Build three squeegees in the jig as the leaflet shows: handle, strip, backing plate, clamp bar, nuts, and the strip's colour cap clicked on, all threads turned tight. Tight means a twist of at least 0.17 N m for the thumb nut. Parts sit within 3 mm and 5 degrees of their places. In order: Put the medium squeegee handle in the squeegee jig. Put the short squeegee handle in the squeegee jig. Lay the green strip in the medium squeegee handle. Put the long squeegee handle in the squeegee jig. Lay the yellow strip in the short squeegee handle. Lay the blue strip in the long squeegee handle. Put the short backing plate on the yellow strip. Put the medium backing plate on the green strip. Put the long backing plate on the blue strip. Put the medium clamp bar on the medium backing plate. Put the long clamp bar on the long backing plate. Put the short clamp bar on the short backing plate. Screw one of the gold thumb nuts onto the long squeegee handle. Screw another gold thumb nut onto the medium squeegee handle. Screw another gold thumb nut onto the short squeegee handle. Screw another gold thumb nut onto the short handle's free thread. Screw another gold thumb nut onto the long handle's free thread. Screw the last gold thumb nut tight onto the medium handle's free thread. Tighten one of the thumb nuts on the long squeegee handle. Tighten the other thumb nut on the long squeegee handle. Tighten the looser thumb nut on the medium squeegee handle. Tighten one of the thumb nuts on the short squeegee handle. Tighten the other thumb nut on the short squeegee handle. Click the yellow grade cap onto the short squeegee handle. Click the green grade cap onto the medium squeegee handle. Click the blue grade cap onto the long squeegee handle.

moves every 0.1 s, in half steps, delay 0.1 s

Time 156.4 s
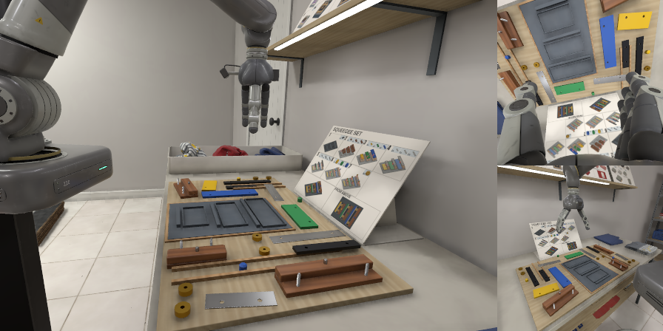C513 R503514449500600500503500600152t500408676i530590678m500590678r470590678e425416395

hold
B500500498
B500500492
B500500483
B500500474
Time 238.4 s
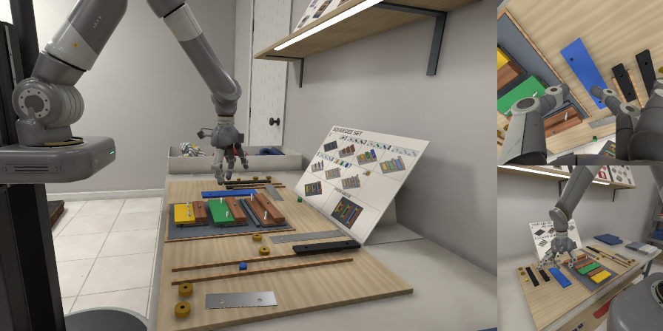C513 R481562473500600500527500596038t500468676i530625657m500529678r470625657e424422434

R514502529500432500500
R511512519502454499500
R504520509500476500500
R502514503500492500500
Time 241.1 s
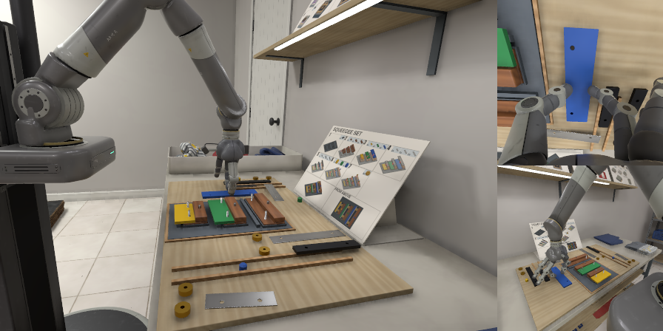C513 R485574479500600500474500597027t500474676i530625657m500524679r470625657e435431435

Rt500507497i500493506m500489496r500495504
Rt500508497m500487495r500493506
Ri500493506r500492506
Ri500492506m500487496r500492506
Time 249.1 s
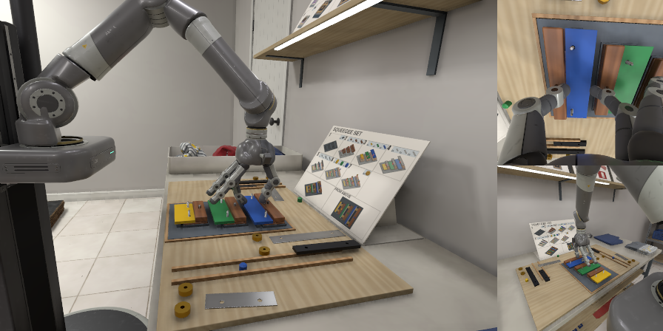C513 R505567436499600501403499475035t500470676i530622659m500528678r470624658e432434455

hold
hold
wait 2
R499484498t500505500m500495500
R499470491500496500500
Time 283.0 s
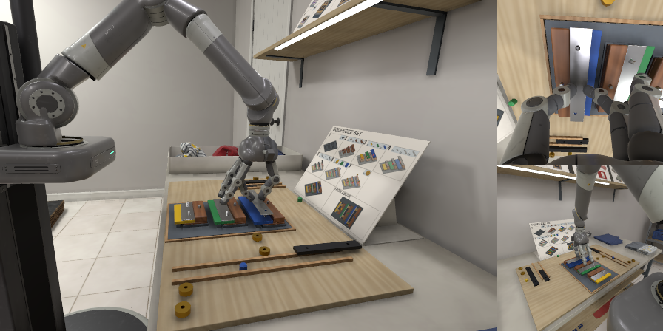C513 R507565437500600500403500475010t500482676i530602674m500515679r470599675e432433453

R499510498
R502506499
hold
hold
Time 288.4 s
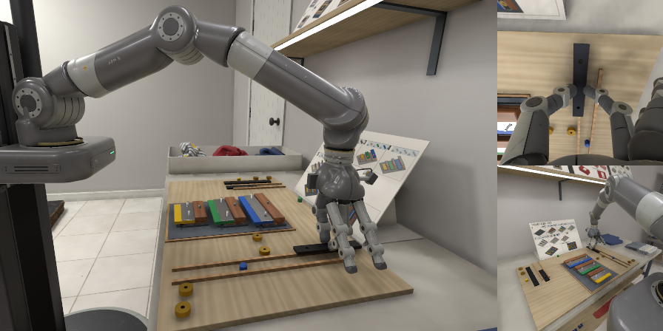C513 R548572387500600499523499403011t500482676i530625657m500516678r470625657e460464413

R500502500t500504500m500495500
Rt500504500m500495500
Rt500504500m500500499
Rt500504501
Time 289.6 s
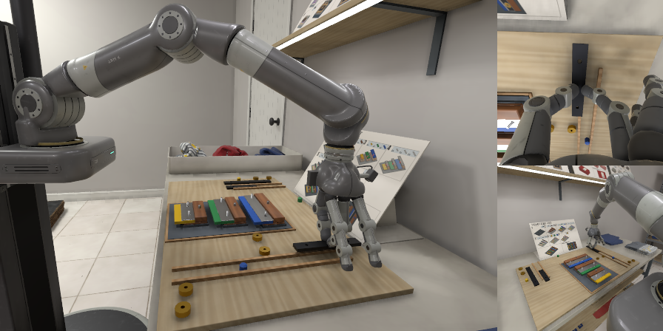C513 R547569387500600499523499403003t500486676i530613666m500512678r470613666e460464413

R471444521500480500500i500492505r500492505
R444460538500460500500i500492505r500493504
R426478551500448500500i500492505r500493504e446418507
R419492556501442502500i500491504r500494503e445426505
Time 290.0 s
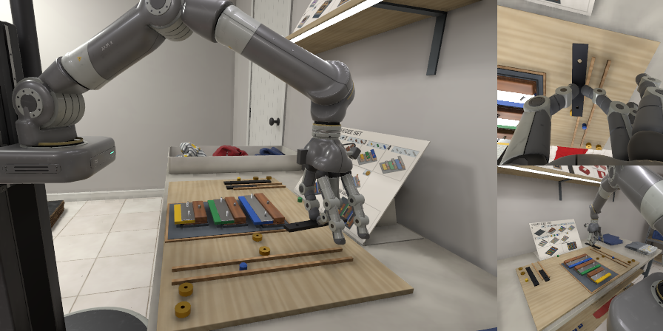C513 R539559393501600499544499410003t500486676i530603672m500512678r470604672e453451415

R418500557501440502500e447436509
R416500558500440503500i500495502r500496502e447440509
R416500558498442501500
R418500557501440502500r500497501
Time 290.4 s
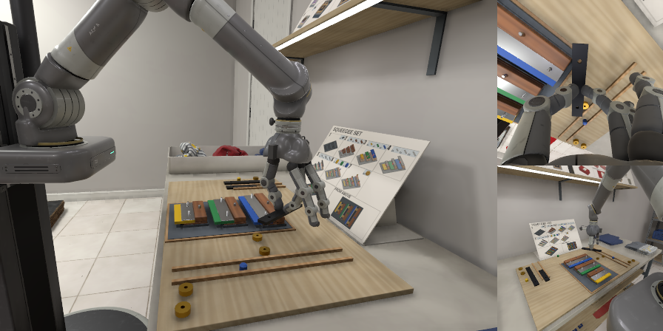C513 R520559406501600499579499439003t500486676i530595676m500512678r470598675e440435417

R418500557500440503500
R418498557500442503500
R416498558501442502500r500499500
R419500556501442502500
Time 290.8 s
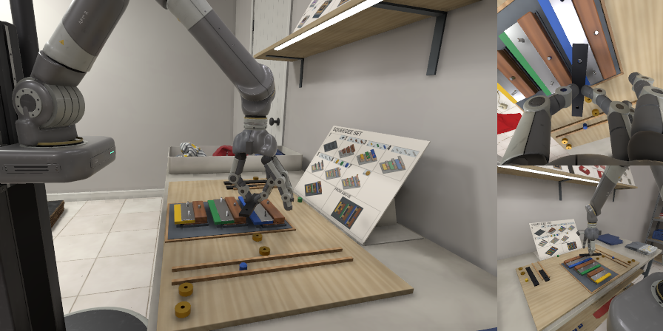C513 R502559419501600499598499481003t500486676i530594676m500512678r470596676e429425419

R423500554501444502500
R431502548500450503500
R453510531500468503500
R479518515501486502500
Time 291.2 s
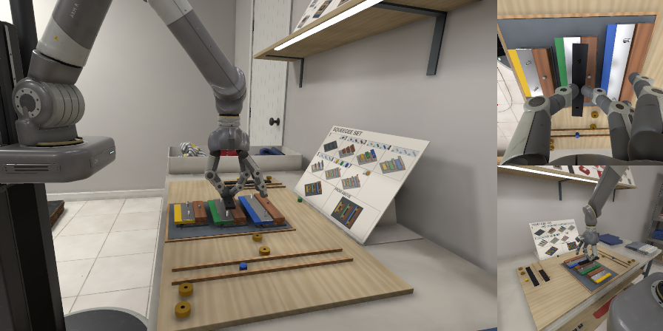C513 R486559430501600499598499522003t500485676i530594676m500512678r470595676e418419420

R494516505501496502500
hold
hold
hold
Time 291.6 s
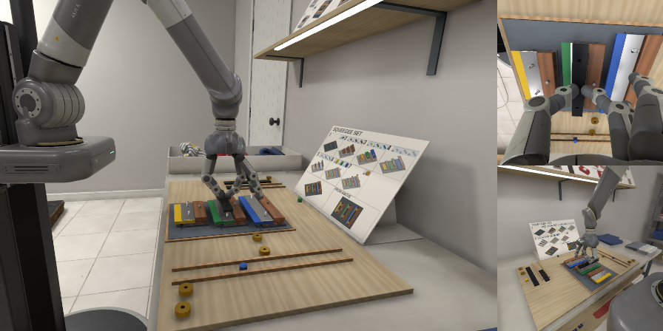C513 R484562431501600500597499525003t500485676i530594676m500512678r470595676e419419421

R502500499500500500500
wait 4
R501502502500498500500
R504508502
R504510502
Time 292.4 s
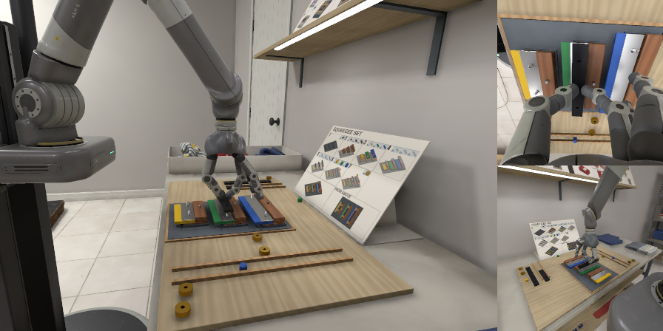C513 R484562431501600500597499526003t500485676i530594676m500512678r470595676e419419421

R503510500
R500510500
R498510501
R498508501
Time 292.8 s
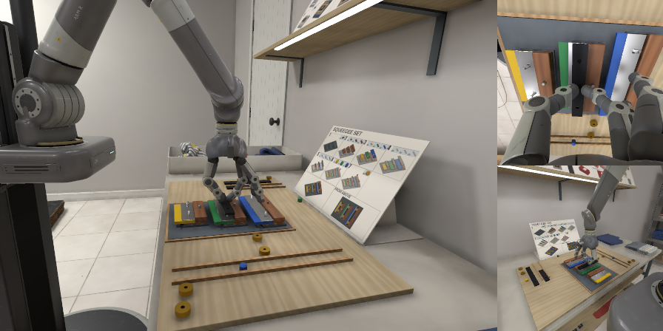C513 R485565431501600500597500526003t500485676i530594676m500512678r470595676e421420421

R500508500
hold
hold
hold
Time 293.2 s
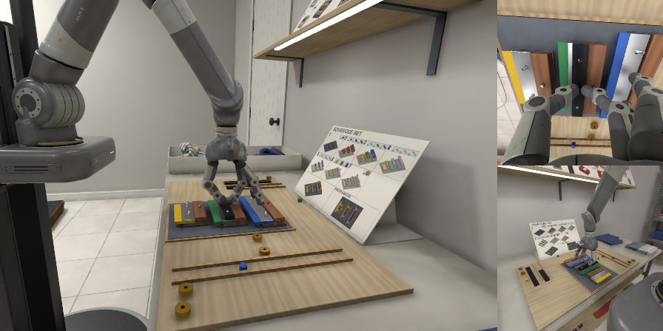C513 R485566431501600500597500526003t500485676i530594676m500512678r470595676e422421421

Ri500501500
R500500500t500505498i500508496m500492497r500508497
Rt500499499i500520489m500499499r500520489
Rt500496500i500522486m500504500r500522487
Rt500495500i500520486m500505500r500516489
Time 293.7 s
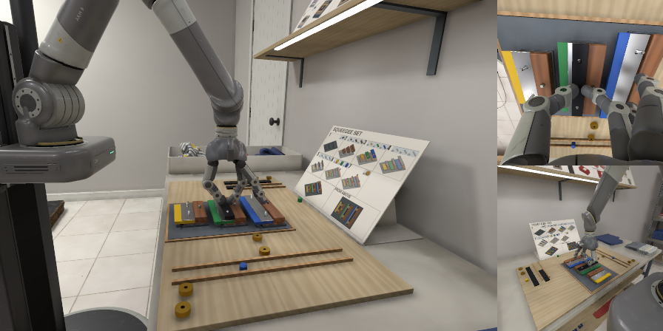C513 R485566431501600500596499526003t500485675i530607670m500512678r470608670e422421421

Ri500513490r500513489
Rt500498500
Ri500504497r500506495
hold
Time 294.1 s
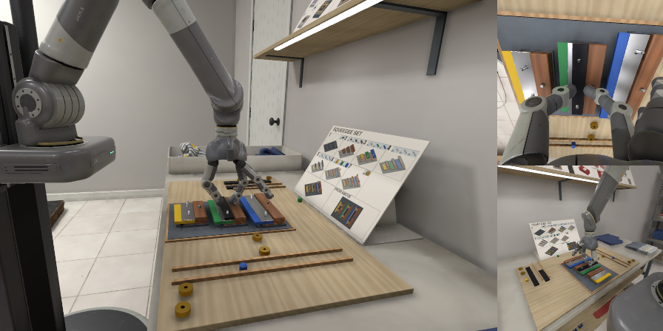C513 R485566431501600500596499526012t500481676i530623658m500517678r470623658e422421421

hold
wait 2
R501484504500502500500
R503472515500508500500
R508476546500524500500
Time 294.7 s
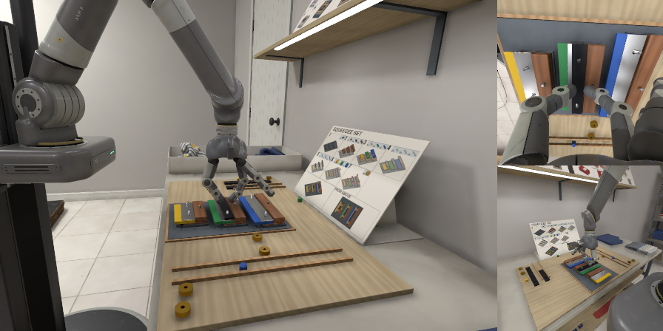C513 R485564432501600500597499525012t500481676i530625657m500517678r470625657e421420421

R513490579501542502500
R520500602500552500500
R521500608500556500500
R521498611500558500500
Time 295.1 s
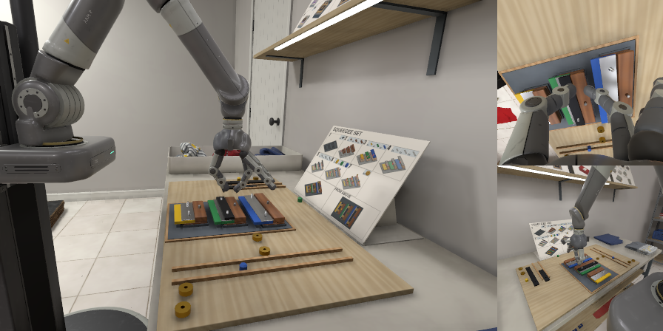C513 R488562450500600500600500492012t500481676i530625657m500517678r470625657e422421429

R520500609500558500500
R521500611502558499500
R521500611502558499500
R520500609502558499500
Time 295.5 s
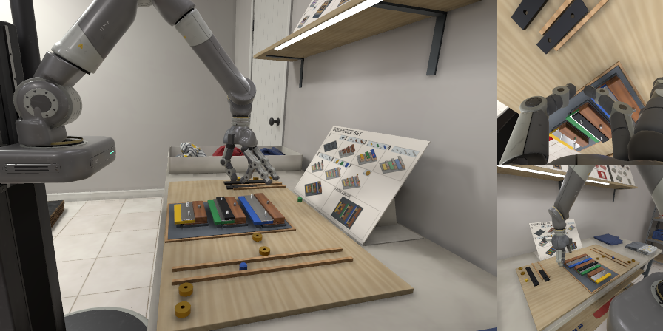C513 R493562475500600500586500449012t500481676i530625657m500517678r470625657e426425443

R520500609502558499500
R521500608502558499500
R521500608502556499500e510538562
R521500604502554499500e508540559
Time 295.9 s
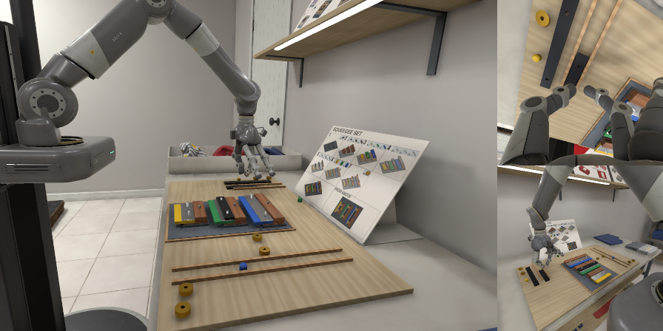C513 R497562499500600500555500416012t500481676i530625657m500517678r470625657e428432459

R517502591502548499500e505538555
R511512559502532499500e507530540
R506520528500514500500e507520520
R503514508502506499500
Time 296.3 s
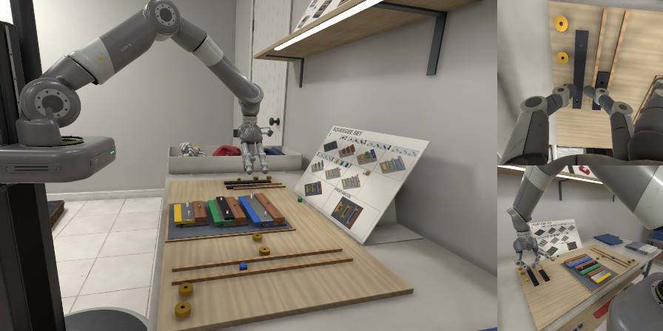C513 R500564516500600500527500404012t500481676i530625657m500517678r470625657e430441471

hold
hold
hold
hold
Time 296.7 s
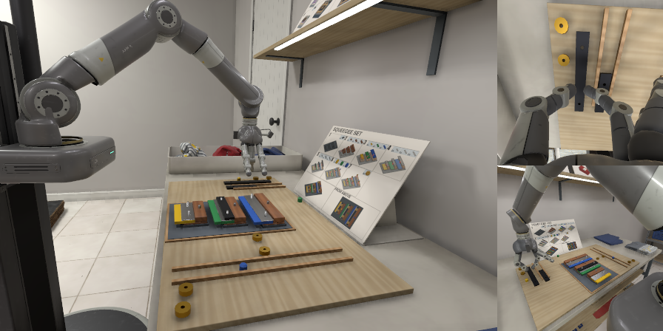C513 R501565517500600501526501403012t500481676i530625657m500517678r470625657e431442471

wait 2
R500512497498498501500
R502526496
R502532499
R502530499
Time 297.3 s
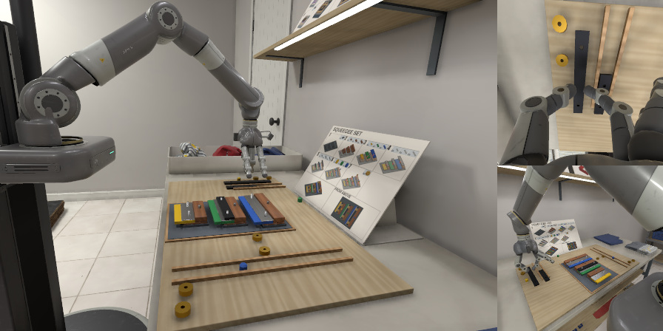C513 R501568516500600500526500404012t500481676i530625657m500517678r470625657e432444472

R500526497
R500520500
R500512500
hold
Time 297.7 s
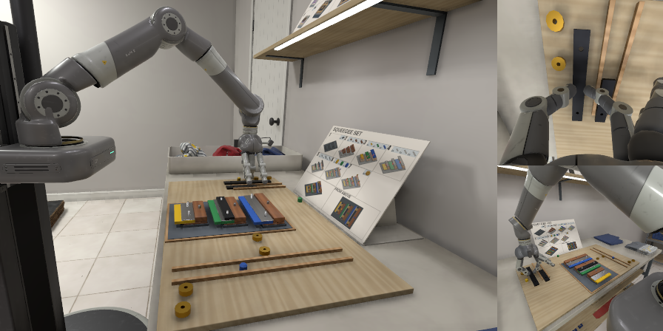C513 R501574516500600500526500404012t500481676i530625657m500517678r470625657e433446473

hold
hold
Rt500504500m500495500
hold
Rt500504500m500495500
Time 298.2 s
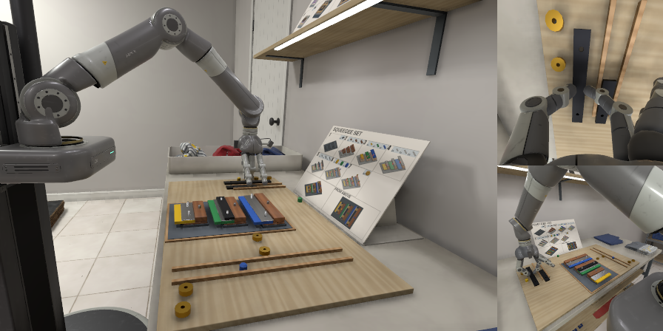C513 R501574516500600500526500404011t500481676i530625657m500516678r470625657e434447473

Rt500504500m500495500
Rt500504500m500495500
Rt500501500m500495500
Rt500502499i500499501m500496498r500499501
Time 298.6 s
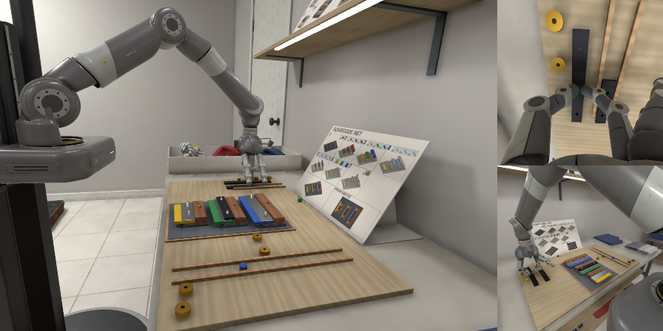C513 R501574516500600500526500404003t500485676i530625657m500511679r470625657e434447473

Rt500505498i500494505m500492496r500494505
Rt500508496i500493506m500489494r500493506
Ri500492506r500493506
Ri500492506r500492506
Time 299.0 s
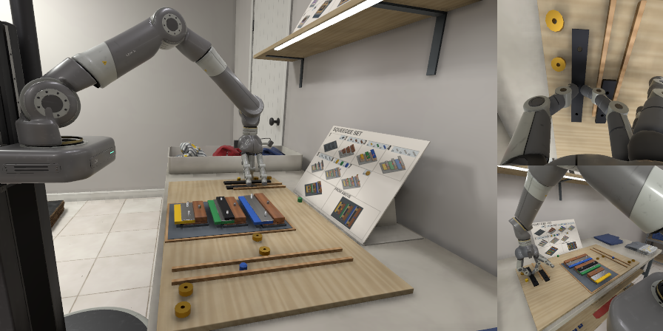C513 R501574516500600500526500404003t500485676i530619662m500511678r470620661e434447473

Ri500492506r500492506
Ri500492505r500492506
R500502500i500492505r500492505
Ri500492505r500492505
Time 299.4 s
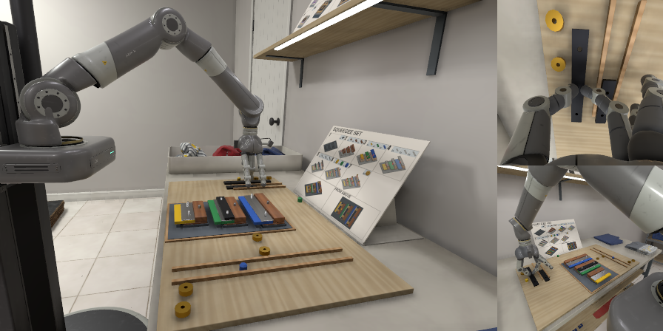C513 R501574516500600500526500404003t500485676i530609669m500511678r470611668e434447473

Ri500492505r500493504
Ri500492505r500493504
R500498500
R500490500
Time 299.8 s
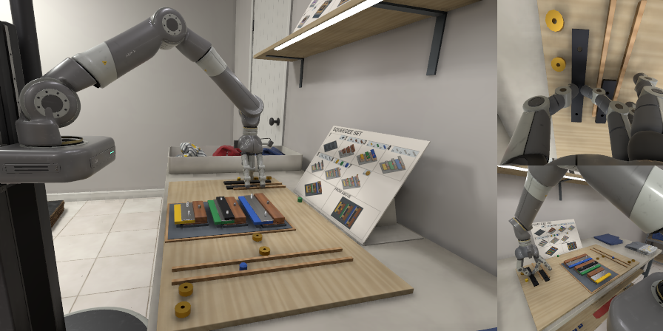C513 R501574516500600500526500404003t500485676i530600674m500511678r470602673e434447473

R500472500r500497501
R499452498
R501440487500506500500r500498501
R503438466500518500500r500497501
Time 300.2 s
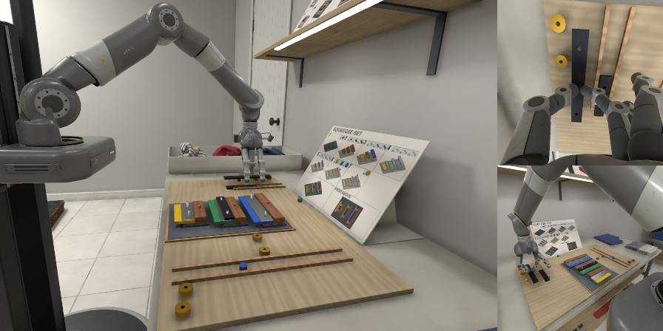C513 R501567516500600500526500403003t500485676i530598675m500511678r470598675e432444472

R505452442498534501500
R506478419498546501500
R509496407500552500500
R510500404500552500500
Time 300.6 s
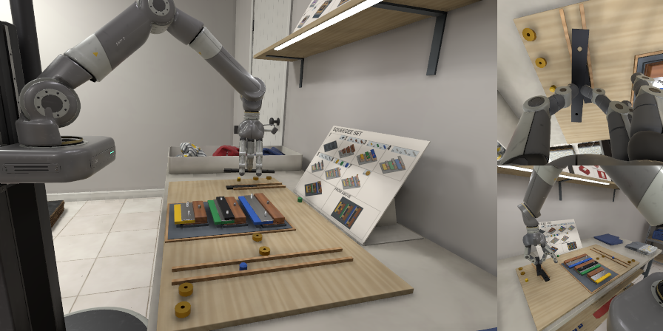C513 R502559501500600500497500400003t500485676i530598675m500511678r470595676e428436467

R508498405500552500500
R509500407500554500500
R511500406498554501500
R508500405498552501500
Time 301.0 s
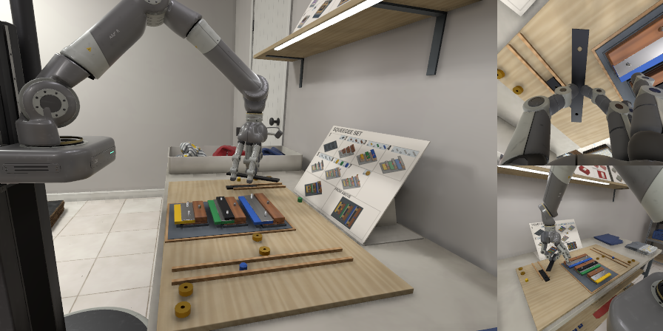C513 R504559480500600500457500410003t500485676i530598675m500511678r470595676e427432461

R508498405500552500500
R508498405500554500500
R508500405498554501500e508496474
R509500407498552501500e510498473
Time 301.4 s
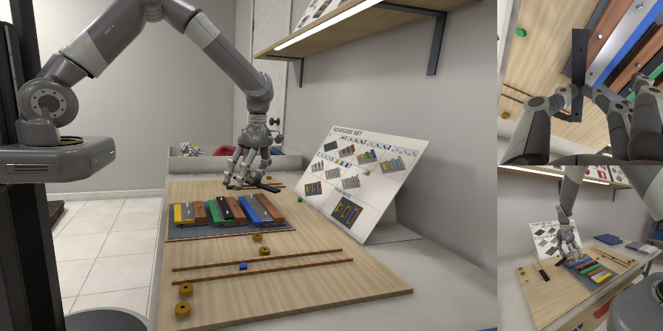C513 R506559459500600500424500435003t500485676i530598675m500511678r470595676e427430456

R509500410500550500500e509500479
R506500416500546500500
R505506435500536500500
R504516465500520500500
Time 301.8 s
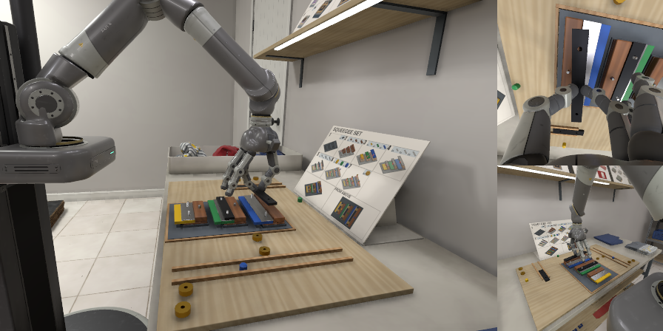C513 R508559440500600501405500467003t500485676i530598675m500511678r470595676e430430451

R502516486
R500508497497502500500
hold
hold
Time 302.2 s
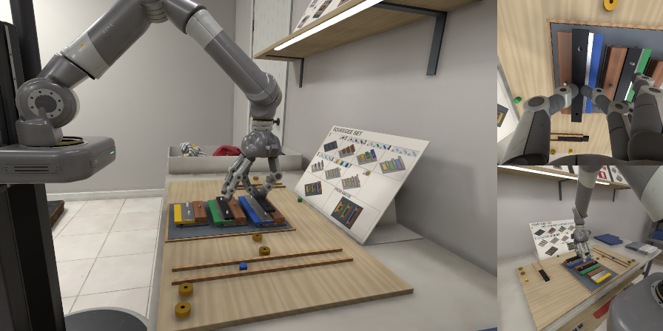C513 R509562437500600500404500474003t500485676i530598675m500511678r470595676e432432450

hold
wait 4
R500498500502500499500
hold
hold
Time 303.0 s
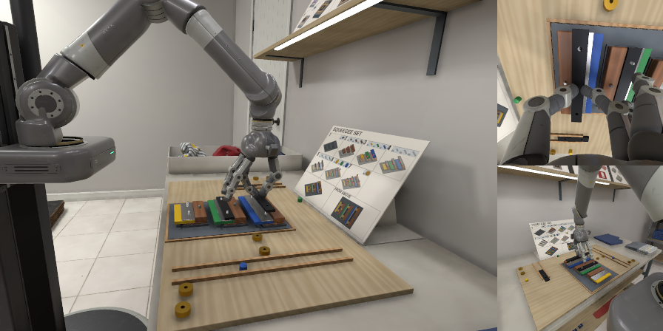C513 R509562437500600500404500473003t500485676i530598675m500511678r470595676e432432450

R500500500
R498502501501500502500
R496508501
R496512501501502502500
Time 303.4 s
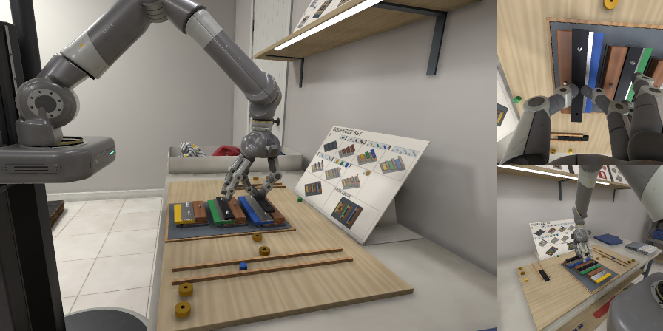C513 R508562437500600501404500473003t500485676i530598675m500511678r470595676e432432450

R497512500
R500510500
R500510500
R500510500
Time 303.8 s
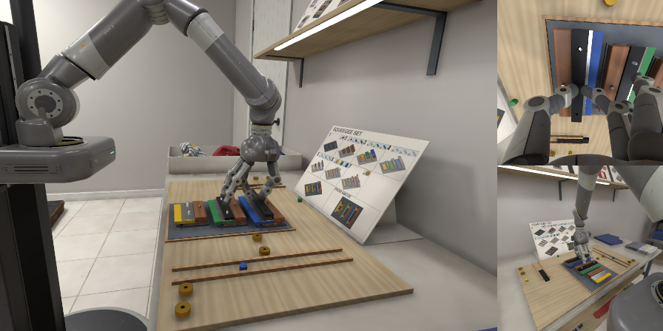C513 R508565437499600501403499474003t500485676i530598675m500511678r470595676e433433450

R500510500
R500508500
hold
hold
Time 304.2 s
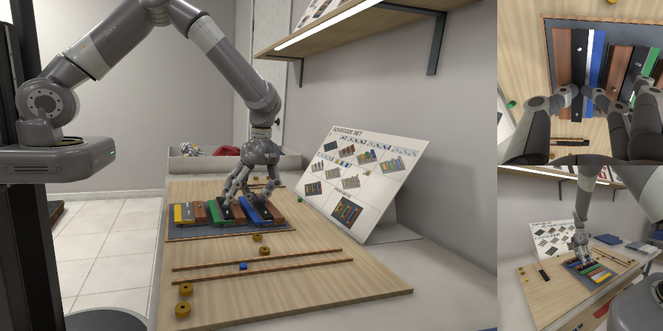C513 R508567437499600501403499474003t500485676i530598675m500511678r470595676e434434451

hold
R500500500t500507497i500503498m500490495r500503499
Rt500502499i500512492m500496498r500514493
Rt500498500i500520487m500503500r500517491
Rt500496500i500516490m500506500r500520487
Ri500515489m500507500r500515489
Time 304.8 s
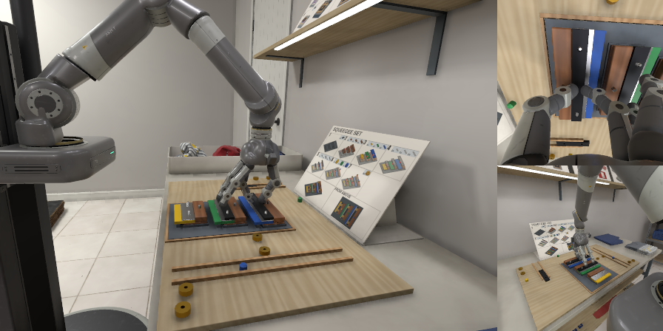C513 R508567437499600501403499474004t500484676i530613666m500512678r470609669e434434451

Ri500509492m500504500r500513490
hold
hold
Rr500501499
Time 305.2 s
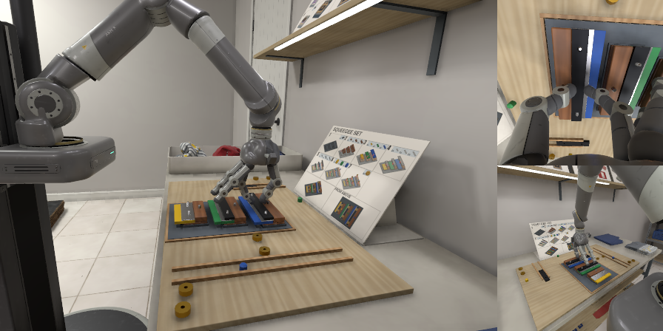C513 R508567437499600501403499474013t500481676i530623658m500517678r470624658e434434451

hold
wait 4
R498484501500498500500t500491500m500509500
R499470506500492500500t500483500m500517500
R502472523502472503500t500476500m500524500
